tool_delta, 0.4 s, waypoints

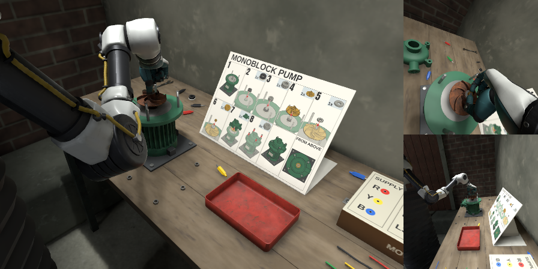R -154 392 797, 1 100 0, -5 0 100, 2, tips 18 34 106, 19 58 107, 7 44 68, -10 40 61, -21 40 55. Base. Camera 592, -1 57 82, 100 1 0

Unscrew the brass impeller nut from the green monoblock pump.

R501501500499501407498t500509496i501491496m500501497r500501498l500501498 B500500500
